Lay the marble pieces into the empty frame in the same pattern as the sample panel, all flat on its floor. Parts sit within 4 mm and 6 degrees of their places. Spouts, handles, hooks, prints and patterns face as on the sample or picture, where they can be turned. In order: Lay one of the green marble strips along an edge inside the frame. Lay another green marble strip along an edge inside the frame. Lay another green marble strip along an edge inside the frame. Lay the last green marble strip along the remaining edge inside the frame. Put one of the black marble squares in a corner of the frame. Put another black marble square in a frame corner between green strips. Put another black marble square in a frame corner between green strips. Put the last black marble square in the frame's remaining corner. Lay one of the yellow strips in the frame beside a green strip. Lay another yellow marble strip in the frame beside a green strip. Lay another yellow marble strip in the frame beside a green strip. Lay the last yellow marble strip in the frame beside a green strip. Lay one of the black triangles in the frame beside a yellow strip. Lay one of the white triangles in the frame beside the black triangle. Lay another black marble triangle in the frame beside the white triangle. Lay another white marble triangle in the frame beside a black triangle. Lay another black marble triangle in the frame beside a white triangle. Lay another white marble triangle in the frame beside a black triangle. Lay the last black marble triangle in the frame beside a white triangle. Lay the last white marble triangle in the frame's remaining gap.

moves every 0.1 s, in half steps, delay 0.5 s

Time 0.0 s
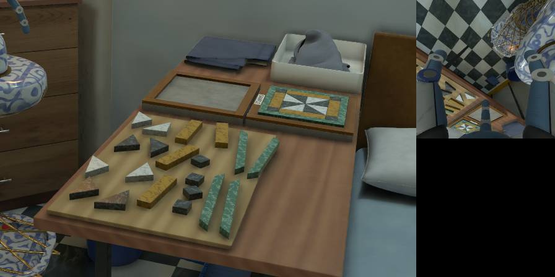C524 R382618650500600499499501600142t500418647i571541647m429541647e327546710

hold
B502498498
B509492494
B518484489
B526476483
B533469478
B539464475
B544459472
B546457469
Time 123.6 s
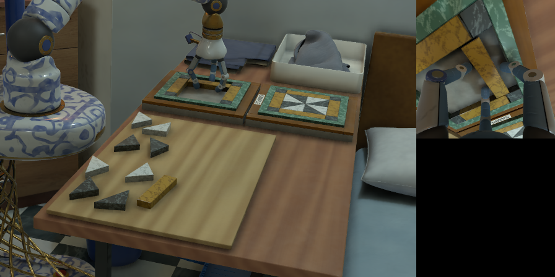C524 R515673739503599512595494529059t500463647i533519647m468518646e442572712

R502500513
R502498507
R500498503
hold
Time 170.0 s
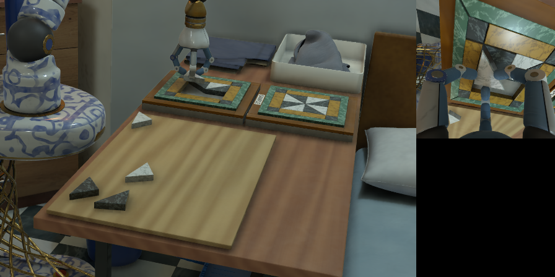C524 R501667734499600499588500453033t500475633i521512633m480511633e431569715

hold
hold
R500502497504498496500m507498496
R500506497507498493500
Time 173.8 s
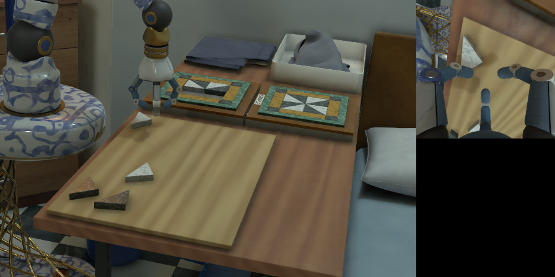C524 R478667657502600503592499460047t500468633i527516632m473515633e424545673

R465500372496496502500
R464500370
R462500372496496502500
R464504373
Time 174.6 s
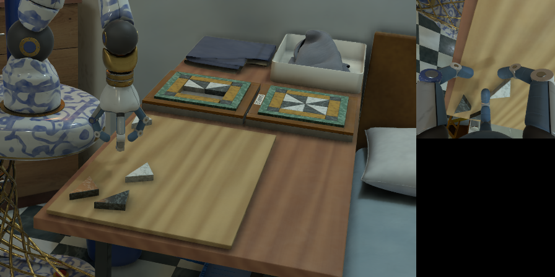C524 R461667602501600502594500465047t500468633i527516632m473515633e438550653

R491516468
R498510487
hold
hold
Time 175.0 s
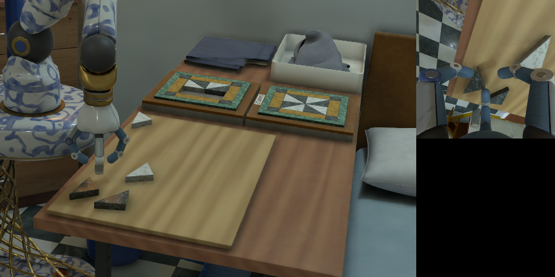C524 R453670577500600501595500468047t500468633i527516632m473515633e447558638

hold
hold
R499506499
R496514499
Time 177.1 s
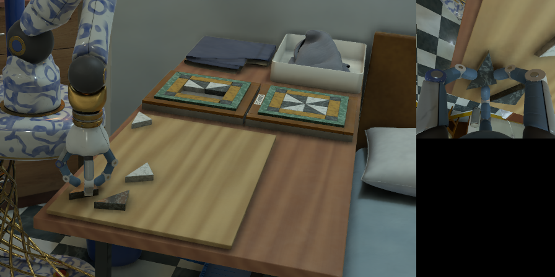C524 R451676570500600500595500469033t500475633i521512633m480511633e448561633

R554482586500458500500
R549490606500450500500e468470563
R540496617501446501500
R535500623501446501500
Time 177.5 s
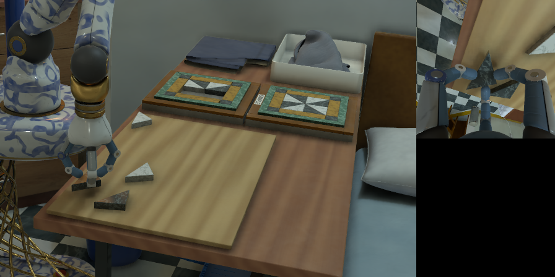C524 R454669573501600500596499473033t500475633i521512633m480511633e445557639

R532500623500444500500
R530498622501444499500
R530498622503446500500
R530498622501446501500
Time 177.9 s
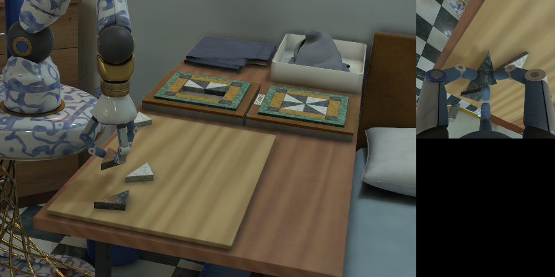C524 R465665592500600500600500505033t500475633i521512633m480511633e438550652

R530498622501446501500
R530500622503444500500
R532500620503446500500
R532498620503446500500
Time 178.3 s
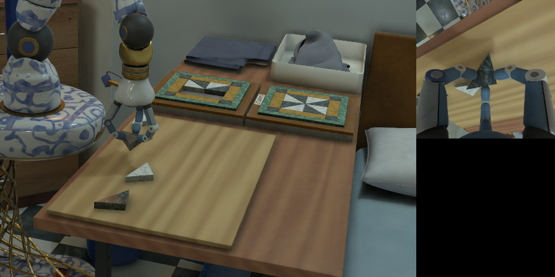C524 R472665619501600499589500546033t500475633i521512633m480511633e427545660

R532498623503444500500e512506538
R530500622503446500500e516510542
R532500623501446501500
R533498621501446499500
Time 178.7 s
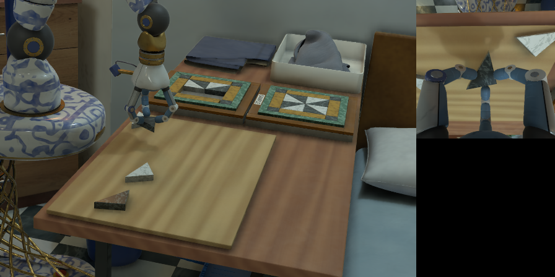C524 R479665646500600499562501578033t500475633i521512633m480511633e424545665

R535500623503444500500
R533500621503444500500
R533500621503446500500
R533500619503448500500
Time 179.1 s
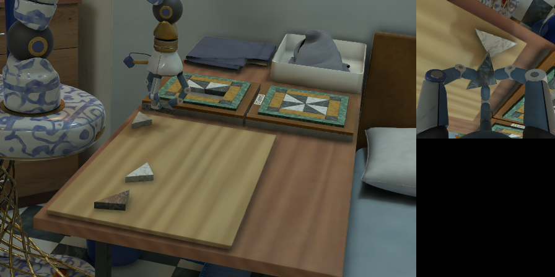C524 R485665670500600499530501596033t500475633i521512633m480511633e426546671

R530500610503452500500e531532549
R526504588503462500500
R519508563501472499500
R512512532501484499500
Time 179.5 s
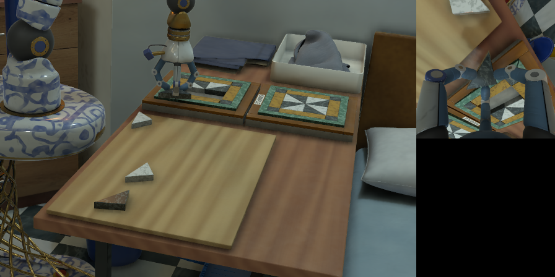C524 R492665697500600499488501599033t500475633i521512633m480511633e432550680

R505514512
R503514503
R501510501
hold
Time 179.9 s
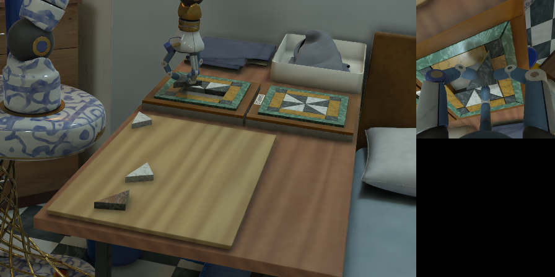C524 R498665722500600499452500588033t500475633i521512633m480511633e439557692

R499500499
hold
hold
hold
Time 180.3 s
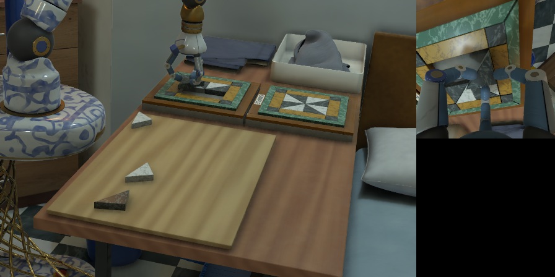C524 R500669725500600500448500585033t500475633i521512633m480511633e441559693

R501502501497498500500
R503506503493498499500
R501512501t500505497i493496496m506496497
R501514499
R499512499
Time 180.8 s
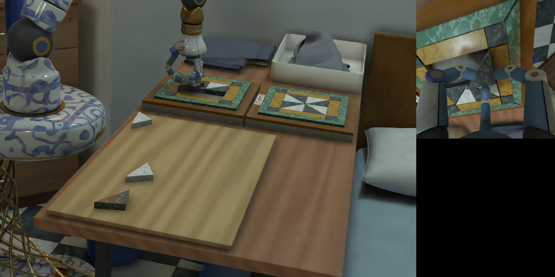C524 R499669725500600500448500585033t500475633i521512633m480511633e441559693

R497510500
hold
hold
hold
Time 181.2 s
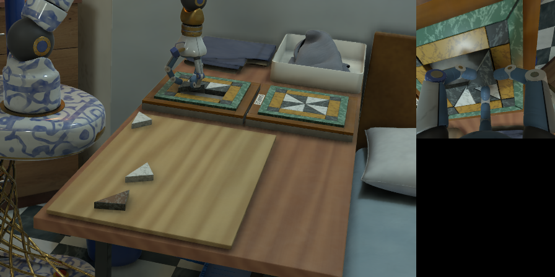C524 R500671726501600497447503585033t500475633i521512633m480511633e442560695

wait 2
R500502500t500503498i496498498m503498498
Rt500501500i499500500m501500500
Rt500499500i501500500m499501500
R500500500t500498500i502501500m498501500
Rt500497500i503501500m497502500
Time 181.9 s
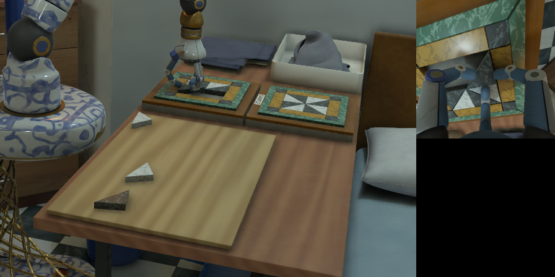C524 R500673726501600497447503585033t500475633i521512633m480511633e442561696

Rt500494500i506503500m493504500
Ri505503500m492505500
Rm493504500
Rt500499500m495503500
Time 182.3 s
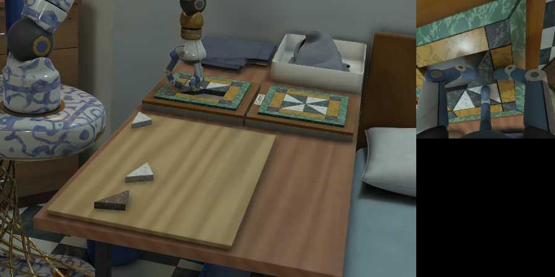C524 R500673726501600497447503585034t500474633i522512633m479512633e443561696

R499494499
R499488499m498501500
R494480489m501499500
R487476472500502500500m502499500
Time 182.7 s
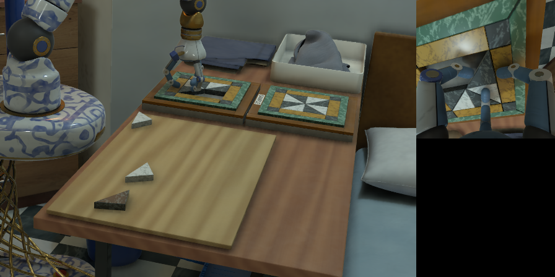C524 R500673726501600497447503585047t500469633i527515633m473516633e443561696

R476478446501504501500
R462486423501506501500m502499500
R453494406501508501500
R449498395500510500500
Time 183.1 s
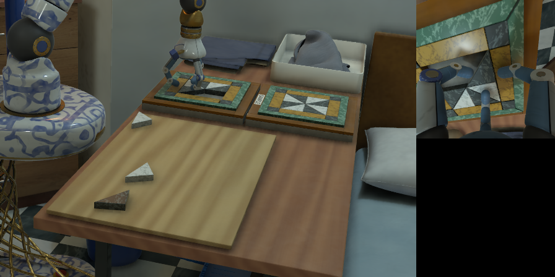C524 R499671725501600497447503585049t500468633i527516633m470517633e441559694

R449498392500508500500
R448498391501508501500
R448504394501508501500
R449510395499508501500
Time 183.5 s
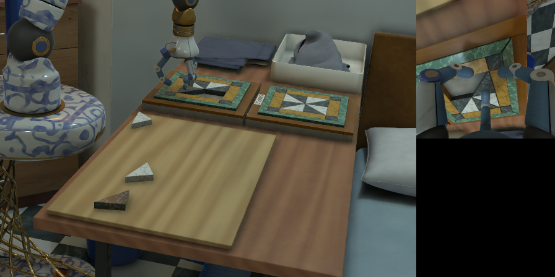C524 R491668709500600498451502587047t500468633i527516633m473516633e435552684

R456514409499508501500
R465520428499506501500
R479520454499504501500
R489516477
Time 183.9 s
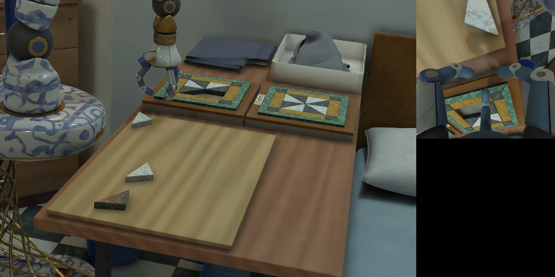C524 R480668685501600500457500590047t500468633i527516633m473516633e425546672

R495508490
R500502497
R501500499500500500500
hold
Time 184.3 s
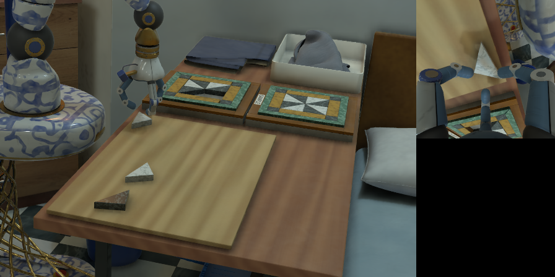C524 R472672670500600500461500592047t500468633i527516633m473516633e423544666

hold
R502508504e508504512
R503514506e516506518
R503516503
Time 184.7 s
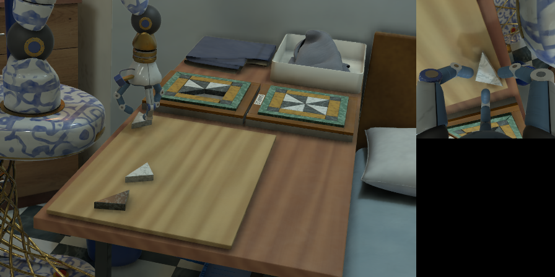C524 R472673668500600500461500592047t500468633i527516633m473516633e423545666

R500512500t500502500i497499500m502499500
R500506500t500507500i492496500m507496500
Rt500511500i489494500m510494500
Rt500507500i490494500m510494500
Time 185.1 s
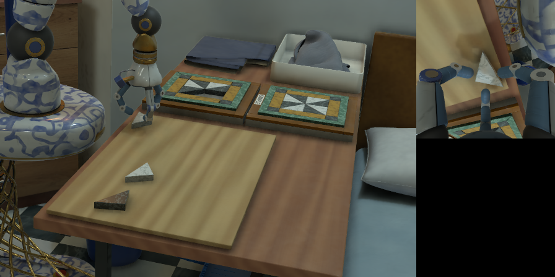C524 R472675669500600500461500592047t500468633i527516633m473516633e425545668

R500500500t500504500i500500499m504497500
Rt500501498i497498497m503499497
Rt500503496i494497495m505497495
Rt500504496i493496496m506497495
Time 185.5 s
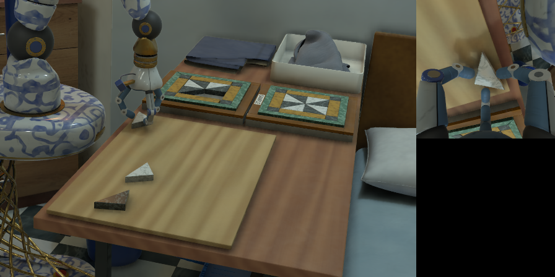C524 R472676669500600500461500592035t500474633i522513633m478513633e427546669

Rt500503498i494497497m505498497
R500496500
R500490500
R503480500
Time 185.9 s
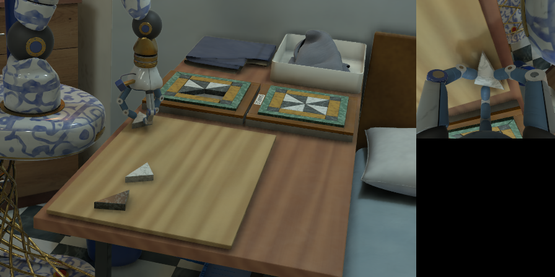C524 R472676669500600500461500592033t500475633i521512633m479512633e427546669

R509472502500502500500
R529460510500508500500
R549454523500516500500t500504498i494496497m506498497
R567466545500528500500i493496497m507497497
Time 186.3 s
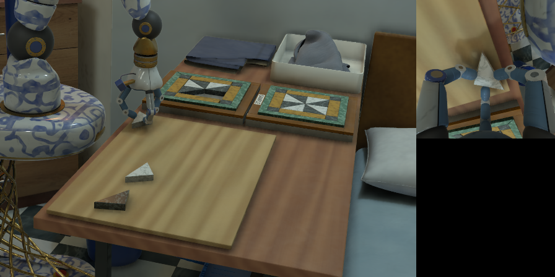C524 R472676669500600500461500592033t500475632i521512633m479511633e427546669

R573482566500538500500t500505498m507497496
R567492584500544500500i492496496
R556496593500550500500
R548500597500552500500
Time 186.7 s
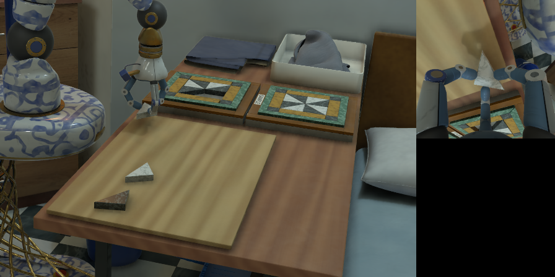C524 R478667671500600500467500594033t500475632i521512633m479511632e423545668

R543500598501550499500e526528561
R542500597501548499500
R537500590501546499500
R531504571501538499500
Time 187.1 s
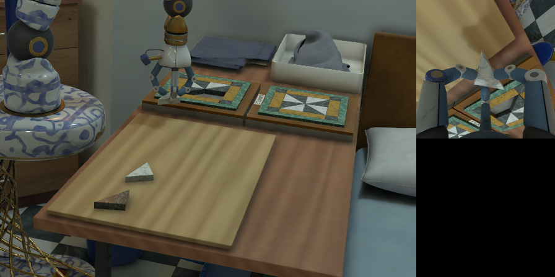C524 R491665686500600500494500600033t500475633i521512633m479512633e430548675

R522508550501526499500
R513512528501514499500
R506514508501506499500
R500512500
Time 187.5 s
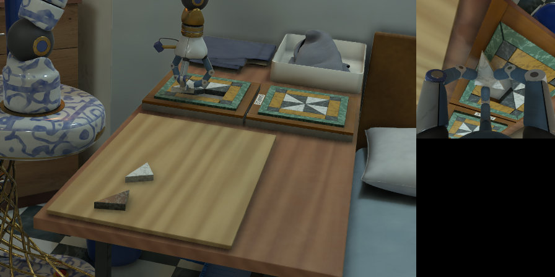C524 R502665710499600499536501593033t500475633i521512633m479512633e438556691

R499508499
R500504500
hold
hold
